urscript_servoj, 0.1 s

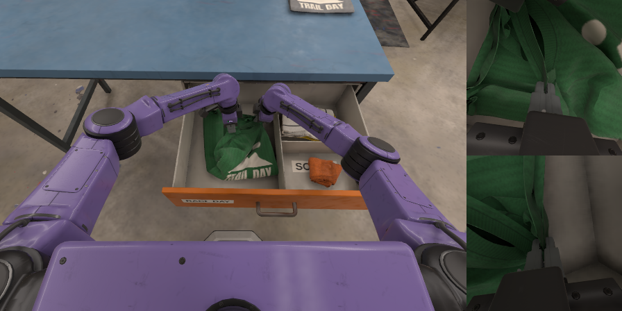R joints 59 18 104 54 -100 -64 -35, 656 -105 634, 30 20 -93, 95 -8 29, 7. L joints 74 7 83 54 -69 -84 -11, 572 7 677, -3 -9 -100, -99 -11 4, 3. Torso joints 650. Base. Head 0 63. Camera 113 0 1345, 45 0 -89, 0 -100 0
servoj([1.0237, 0.3185, 1.8226, 0.9392, -1.7376, -1.1143, -0.6054]) # right
rq_move(235) # right
servoj([1.2941, 0.1140, 1.4478, 0.9456, -1.2009, -1.4728, -0.1917]) # left
rq_move(246) # left
set_torso([0.650])
set_base([0.000, 0.000, 0.0000])
set_head([0.0005, 1.0996])

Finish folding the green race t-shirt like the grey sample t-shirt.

servoj([1.0226, 0.3184, 1.8221, 0.9378, -1.7397, -1.1114, -0.6060]) # right
rq_move(236) # right
servoj([1.3344, 0.1562, 1.4301, 0.9870, -1.2269, -1.4758, -0.2147]) # left
rq_move(247) # left
set_base([0.000, 0.000, 0.0005])
